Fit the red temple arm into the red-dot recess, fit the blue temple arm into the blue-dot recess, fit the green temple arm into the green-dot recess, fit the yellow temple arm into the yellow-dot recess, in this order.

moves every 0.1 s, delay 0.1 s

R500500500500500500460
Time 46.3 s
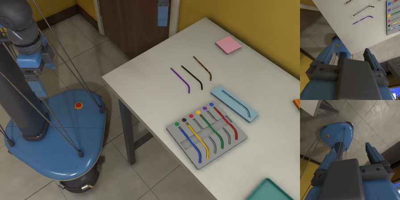C554 R424654379500600500499500400094e347603399 L509635431500600500499500400094e442599469

R506499500500502500460 L501498499
R516498499500504500460 L502495499499500498500
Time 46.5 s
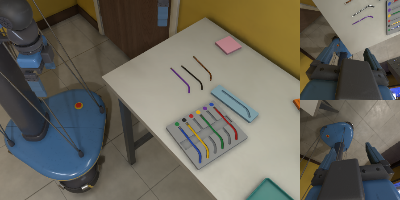C554 R425654379500600500498500400094e347603399 L509635431500600500499500400094e442599469

R530497497500506499500 L503492498498500497500
R541496496500508498460 L503490498498500497500
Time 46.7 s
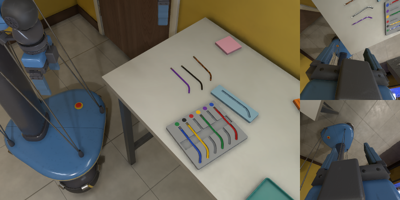C554 R429653378500600500494500400077e350605397 L509633431502600499499499400094e442599469

R547495496500509498460 L505488497498500497500
R548494496500509498460 L505487497498500496500
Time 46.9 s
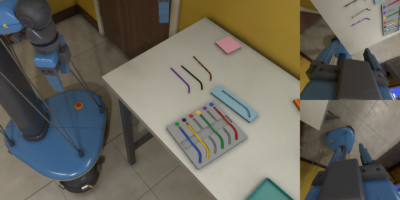C554 R439652377502600499488500401052e359609394 L510631431505600497499498400094e441599469

R548494496500509498465 L505485497497500495500
R547494496500509498500 L504484498497500495500
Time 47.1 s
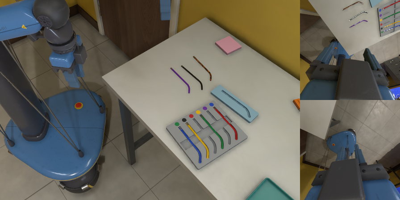C554 R450651377503600499481500402023e369613391 L511628430508600496499496400094e442599469

R547493496499509498500 L504483498497500495500
R547492496499509498500 L504483498497500495500
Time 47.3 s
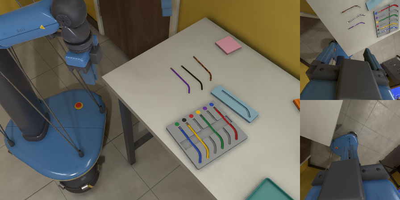C554 R461650376504600499474500404009e380615389 L512624429512599493499494400094e441599469

R547492496499509498500 L504482498497500495500
R548492496499509498500 L504482498497500494500
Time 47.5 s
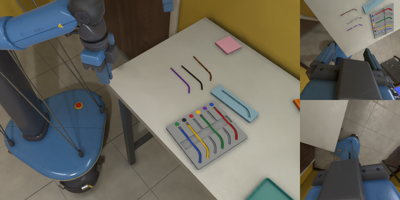C554 R471648375506600498467500406009e391616387 L513620429516598491498491400094e441599469

R547491496500509497500 L504482498497500494500
R546491496500508497500 L503482498497500495500
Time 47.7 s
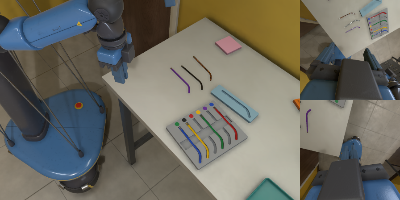C554 R482646375507600496460499408009e402616386 L514616428521597489498489401094e441599469

R546490496499508498500 L502481498497500495500
R547489496499509498500 L501482499497500495500
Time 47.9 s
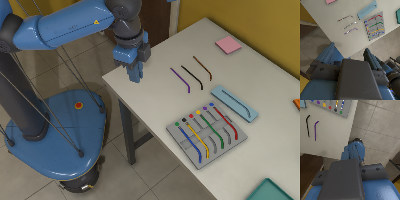C554 R493644374508600496454500411009e411615385 L515612428524596487497487401094e442599469

R547488496499509498500 L501483499497500495500
R546488496498509498500 L502485499497500495500
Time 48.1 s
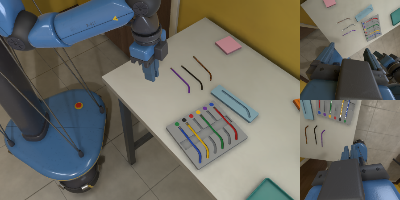C554 R504642373509599495448500415009e421612384 L515608428528595484497485401094e442599469

R546487496498509498500 L501486499497500496500
R545486497499509498500 L500487500498500497500
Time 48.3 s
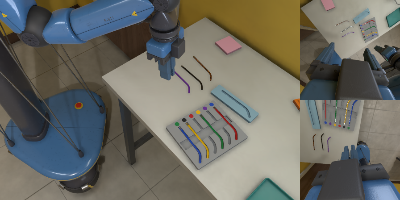C554 R514639373509599492442499418009e431608384 L515605427532593482496483402094e441599469

R545485497499509498500 L500489500498500497500
R545484496499509498500 L500491500498500497500
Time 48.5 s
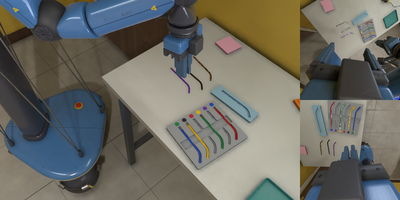C554 R524636372510599491436499423009e440603383 L515602428534592481496481402094e442599469

R544482496499508497500 L500494500
R544481496498508497500
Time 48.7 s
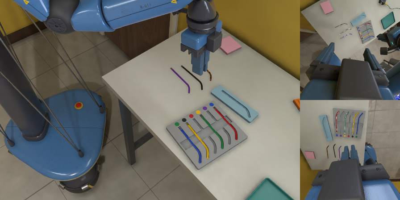C554 R534633371510599490431499427009e449597383 L515600428536591480495480402094e441599469

R543479496498509498500
R542477497499509498500
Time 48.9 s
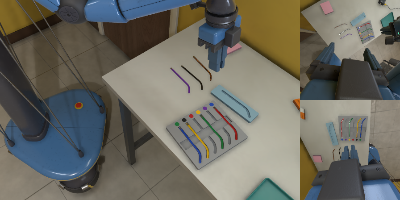C554 R542630371511599488428500431009e458590383 L515600427536591480495480402094e442599469

R538478497499509498500
R530481497498509499500
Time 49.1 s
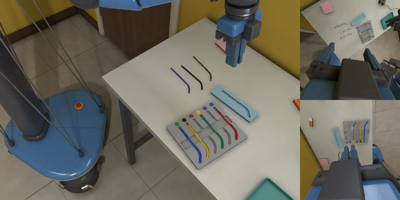C554 R554623370511598486422500438009e466580383 L515600427536591480495480402094e442599469

R521485498498507499500
R514489500499505498500
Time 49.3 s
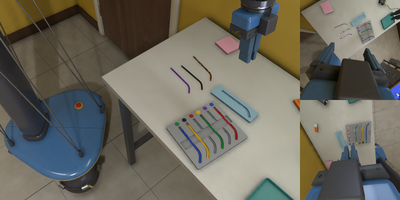C554 R560619369510598484418499443009e473570383 L516600427536591480495480402094e442599469

R507494500
hold
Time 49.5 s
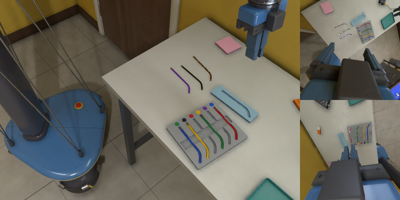C554 R562618370511598483416500445009e476565383 L516600427536591480495480402094e442599469

hold
hold
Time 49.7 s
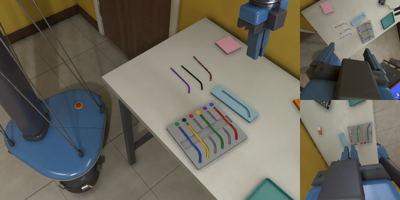C554 R562617370511598483416500446009e476564383 L515600427536591480495480402094e442599469

R500502500 L500502500
R500506500e501505500 L500506500e500507500
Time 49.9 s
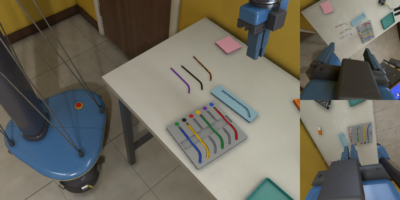C554 R562618369511598483416500446009e476564383 L515600427536591480495480402094e442599469

R500510500e501512500 L500511500e500512500
R500515500e500516500 L500514500e501516500
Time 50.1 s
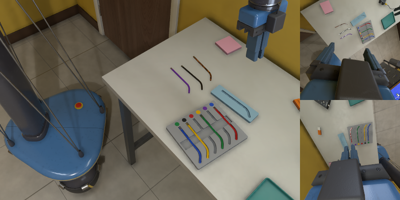C554 R562620369511598483416500446009e476565383 L515602427536591480495480402094e441600469

R500518500e500518500 L500518500e500518500
R500522500e500519500 L500522500e498521501
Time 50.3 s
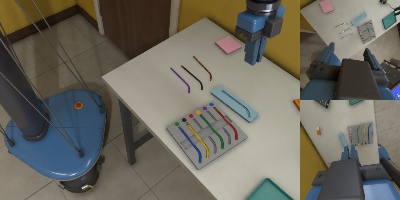C554 R562623369511598483416500446009e476568383 L515606427536591480495480402094e442604469

R500523500e500519500 L500524500e498522501
R499522500e500520500 L499522500e498521501
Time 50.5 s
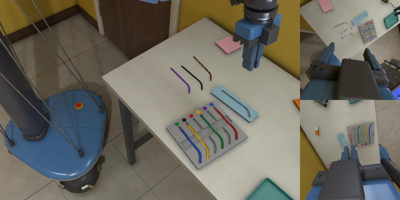C554 R563629369511598483416500446009e476573383 L516611427536591480495480402094e441608469

R499519500e500519500 L499519501e499520500
R499519500e500519500 L499518500e500520500
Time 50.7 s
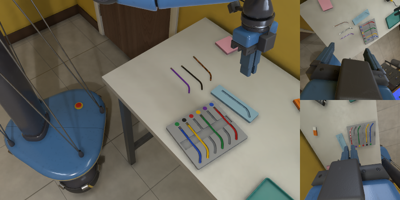C554 R562634369511598483416500446009e476577383 L516616427536591480495480402094e441613469

R500517500e500519500 L499518500e500519500
R500518500e500518500 L500519500e500519500
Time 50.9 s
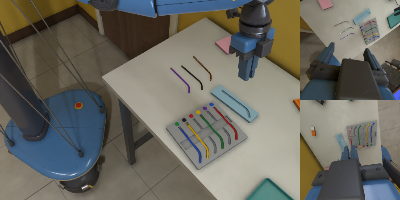C554 R562638369511598483416500446009e476582383 L515620427536591480495480402094e441617469

R500518500e501518500 L500518500e500519500
R499518500e500519500 L500518500e500519500
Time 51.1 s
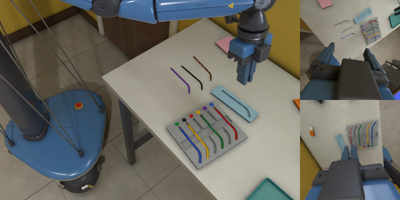C554 R562642369511598483416500446009e476586383 L515625427536591480495480402094e441621469

R499517500e500518500 L500517500e500519500
R500518500e500518500 L499517500e500519500
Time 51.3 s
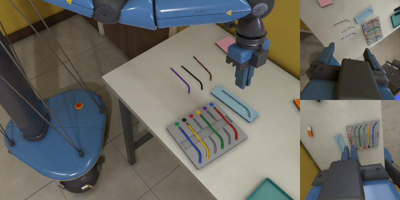C554 R562645369511598483416500446009e476590383 L516628427536591480495480402094e441626469

R500518500e501518500 L499518500e500520500
R500519501e500519500 L500520500e500520500
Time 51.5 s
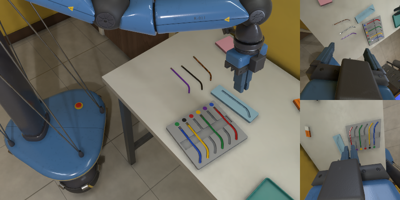C554 R562650369511598483416500446009e476594383 L515633427536591480495480402094e441630469

R500519501e500519500 L500520500e500520500
R499519500e500520500 L500519500e500520500
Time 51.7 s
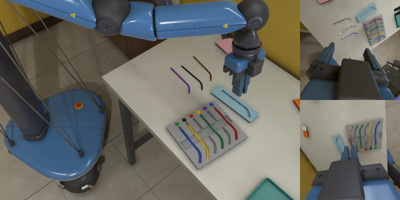C554 R563654369511598483416500446009e476598383 L515636427536591480495480402094e441634469

R499518500e500519500 L500517500e501519500
R499519500e500518500 L500518500e500519500
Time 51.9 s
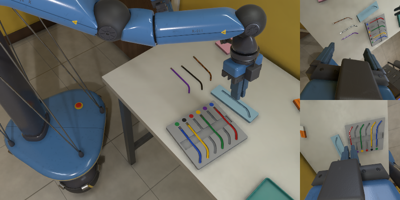C554 R562659369511598483416500446009e476603383 L516642427536591480495480402094e441639469

R500518500e501518500 L499519500e499519500
R500517500e501518500 L499518501e500519500
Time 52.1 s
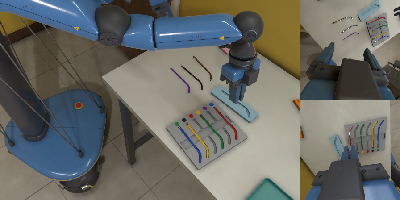C554 R562663370511598483416500446009e476607383 L516646427536591480495480402094e441643469

R500518500e500518500 L500518500e500519500
R500519500e500518500 L500518500e500519500
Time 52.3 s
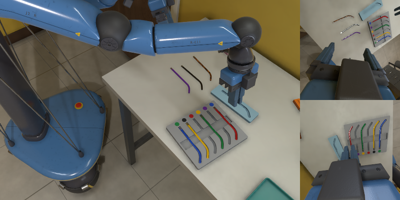C554 R562667369511598483416500446009e476611383 L515650428536591480495480402094e441647469

R499519500e500519500 L500518500e500519500
R499517500e500519500 L500518500e500519500
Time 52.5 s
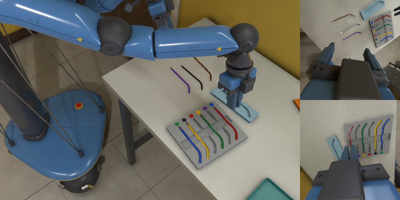C554 R563672369511598483416500446009e476615383 L515654427536591480495480402094e441651469

R500518500e500518500 L500518500e500519500
R500518500e501518500 L499517500e500519500
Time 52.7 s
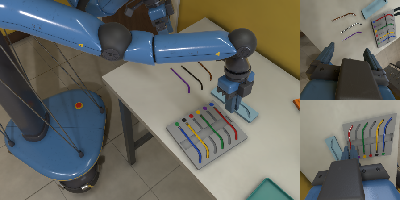C554 R562676369511598483416500446009e476620383 L516659427536591480495480402094e441655469

R500518500e500518500 L499518500e500519500
R500517500e500519500 L500518500e500519500
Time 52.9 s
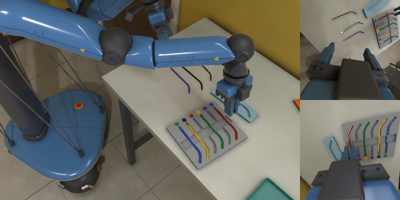C554 R562679369511598483416500446009e476624383 L515662427536591480495480402094e441659469

R499516500e500519500 L500517500e501519499
R499513500e500518500 L500513500e503517498
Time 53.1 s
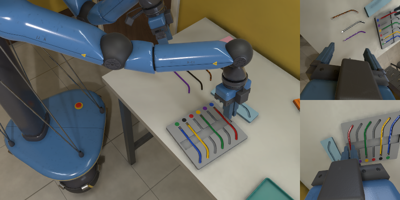C554 R562684369511598483416500446009e476628383 L515667427536591480495480402094e441664469

R500509500e501513500 L500508500e502512499
R500504500e501506500 L500504500e501506499
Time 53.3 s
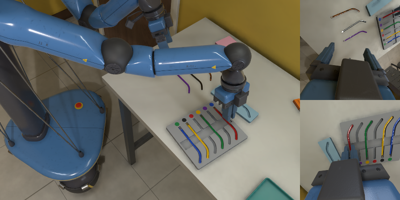C554 R562687369511598483416500446009e476632383 L515670427536591480495480402094e441668469

hold
L499500500
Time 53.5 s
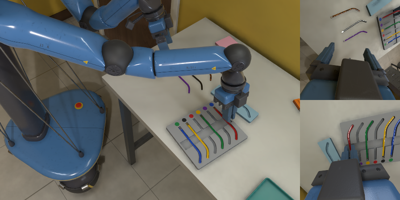C554 R563687369511598483416500446009e476634383 L516670427536591480495480402094e442669469

hold
hold
hold
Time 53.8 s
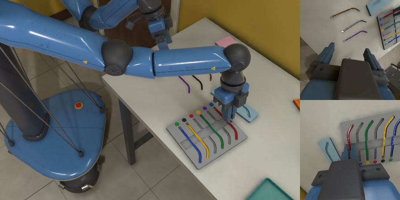C554 R562687369511598483416500446009e476634383 L515670427536591480495480402094e442669469

R499508499
R498515499
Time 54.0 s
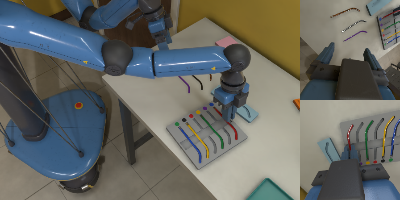C554 R562687369511598483416500446009e476634383 L515670427536591480495480402094e442669469

R498513499
R499507499
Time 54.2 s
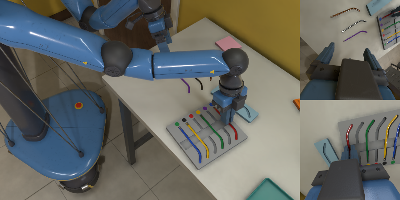C554 R562692369511598483416500446009e475635383 L515670427536591480495480402094e442669469

R498503499
R495502498
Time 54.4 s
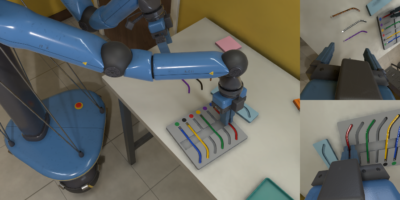C554 R562692369512598483416500446009e475635383 L515670427536591480495480402094e442669469

R496500498
R499499499 L500500500
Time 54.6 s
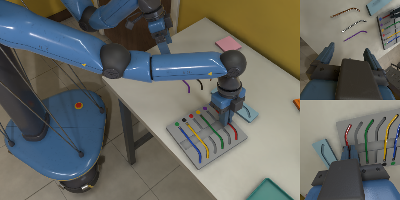C554 R561692369512598483416500446009e474637383 L515670428536591480495480402094e442669469

R503499501
R505500503
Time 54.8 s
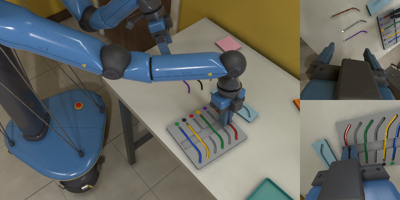C554 R561692368511598483416500446009e474637383 L515670427536591480495480402094e442669469

R504501503
R502503501
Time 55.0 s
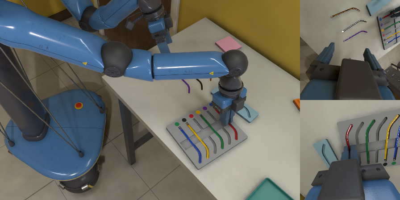C554 R562692369511598483416500446009e475635383 L515670427536591480495480402094e442669469

R500503500
hold
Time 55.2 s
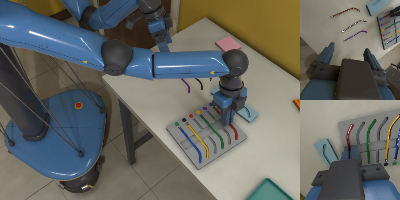C554 R562692369511598483416500446009e476634383 L515670428536591480495480402094e442669469

hold
R500497500
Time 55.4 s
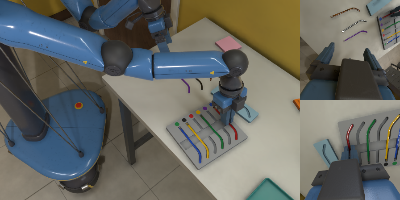C554 R562692369512598483416500446009e476634383 L515670428536591480495480402094e442669469

R499493500
R500493500
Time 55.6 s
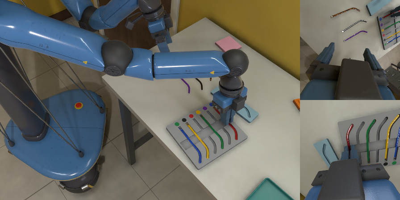C554 R562691369511598483416500446009e476634383 L515670428536591480495480402094e442669469

hold
hold
